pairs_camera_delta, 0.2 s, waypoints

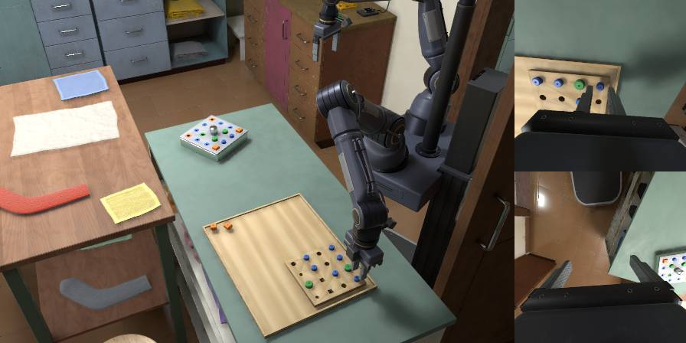R 259 -450 1876, 1 77 64, -67 47 -57, 110. L 284 277 1387, 1 77 64, 45 57 -69, 27. Base. Camera 1157, -1 -77 -64

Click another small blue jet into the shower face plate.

R: position x=+0 y=+0 z=+0 rotation rx=+0.0 ry=+0.0 rz=+0.1 | L: position x=+0 y=+8 z=+7 | base forward=+0 left=+0 turn_left=+0.0
